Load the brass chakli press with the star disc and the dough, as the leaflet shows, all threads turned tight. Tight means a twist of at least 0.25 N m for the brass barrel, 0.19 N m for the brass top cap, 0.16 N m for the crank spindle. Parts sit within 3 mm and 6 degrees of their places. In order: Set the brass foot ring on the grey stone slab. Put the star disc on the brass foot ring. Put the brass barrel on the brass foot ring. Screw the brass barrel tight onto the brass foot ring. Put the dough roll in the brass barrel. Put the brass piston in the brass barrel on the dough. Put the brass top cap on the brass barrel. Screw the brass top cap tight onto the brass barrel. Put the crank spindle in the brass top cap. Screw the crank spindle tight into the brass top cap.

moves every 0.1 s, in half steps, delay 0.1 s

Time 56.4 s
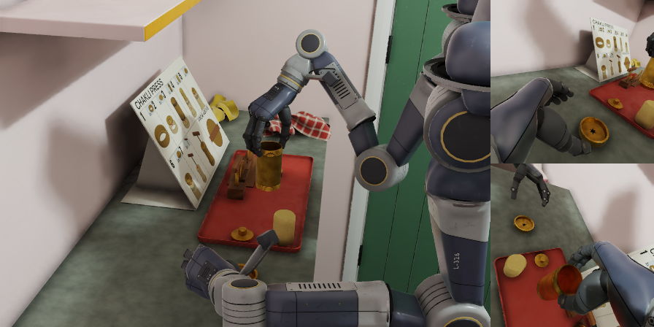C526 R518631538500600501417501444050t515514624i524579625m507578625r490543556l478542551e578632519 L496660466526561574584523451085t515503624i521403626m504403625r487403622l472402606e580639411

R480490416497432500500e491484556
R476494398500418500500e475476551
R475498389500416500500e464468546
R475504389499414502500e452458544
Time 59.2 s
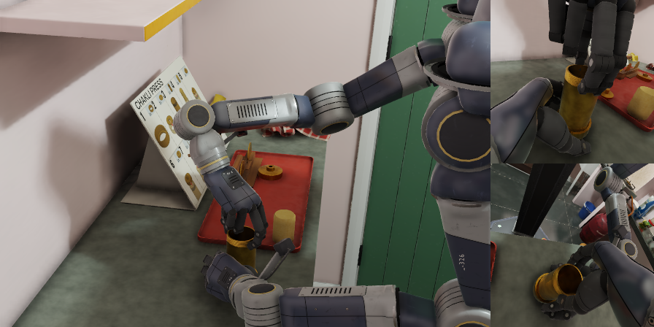C526 R503651480500600500574500433050t516514624i524579626m507578625r490543556l478542551e548604529 L504672480527561574584523451085t515503624i521403626m504403625r487403622l472402606e585638408

hold
Lt500496500i500504500m500504500r500503500l500503501
Lt500488500i500511500m500512500r500511500l501510504
Lt500488500i500511500r500511500
Lt500489500i500511500m500511500r500511500l500510502
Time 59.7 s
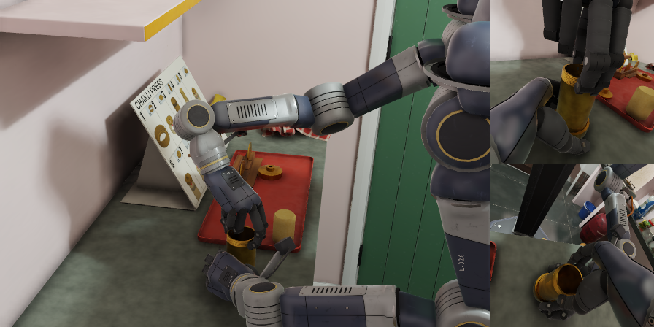C526 R503651480500600500574500433050t516514624i524579626m507578625r490543556l478542551e548604529 L505673480527561574584523451076t515499625i521408626m504408626r487407622l472406607e585638408

Rt500519497 Li500503500m500501500r500505500l500505500
Lt501483499i499506500m500504499
Lt502470495i499512499m500507498
Rm500492498 Lt502468494i499515499m500509498r500505499
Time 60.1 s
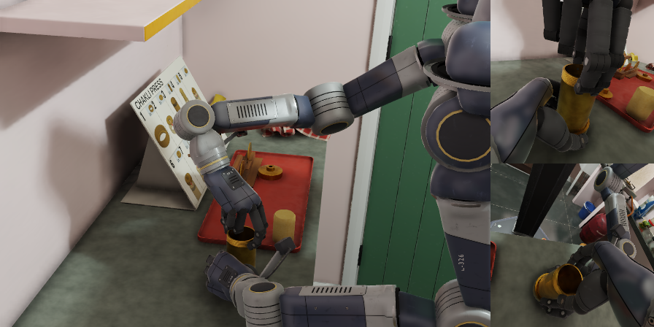C526 R503651480500600500574500433050t516514624i524579626m507578625r490543556l478542551e548604529 L505672480527561574584523451060t515490625i521416626m504413626r487417622l472415609e585638408

Lt502467492i500519497m500513498l500502500
Lt501470494i500518498l500505500
Lt500475496i500515499m499509500r501505500
Lt500480497i501511499m499505500r501503500
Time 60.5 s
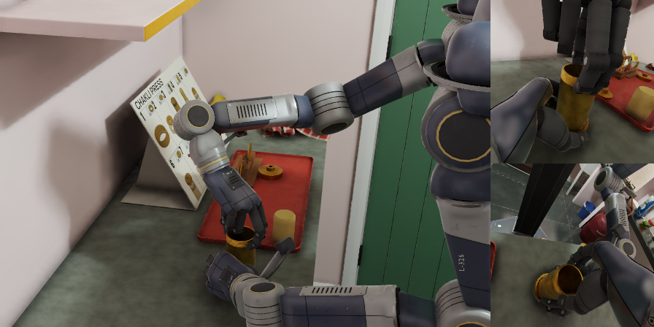C526 R503651480500600500574500433050t515513624i524579626m507578625r490543556l478542551e548604529 L505672480526561575584523451056t516488625i520417625m505417624r487417621l472418609e585638407

Lt499485498i501507500m499503501r501502500
R503500500500506500500 Lt499491499i501504500m499502501
R502502501500540500500 Lt499494500i501503500m499501501r501501500
R503502502500580500500 Lr501502500
R503502502500598500500e574564547 Lt500489499i500506500m499503500
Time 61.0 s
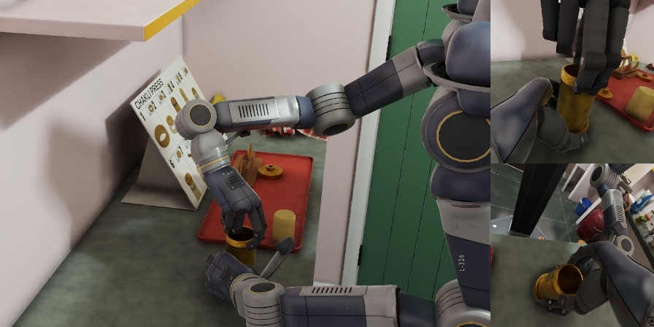C526 R503651480500600500566500424050t514514624i524579626m507578625r490543556l478542551e550606531 L505672480526561575584523451058t515490624i521416625m505417625r487417622l472420609e585638407

R503502502500602500500 Lt501484498i499508499m499504499
R503502502500602500500t505519498m499491498 Lt501480497i499510499m499504499r500503500
R503502500500604500500 Lt501481498
R503502500500604500500t508519498m499490498 Lt501484498i499508500
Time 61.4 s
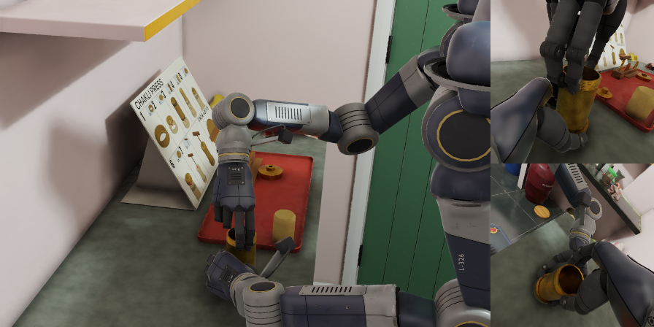C526 R504651480500600500498500400050t511514624i525579626m507579625r490543556l478542551e567620538 L505672480527561574584523450057t515489624i522417625m505417625r487417622l472420609e585638408

R504502501500602500500 Lt501486499i499506500m499503500
R504502501501602498500 Lt501488499
R504502501501604498500 Li500505500
R506502499500604500500t507519497i498489498 Lt501488499
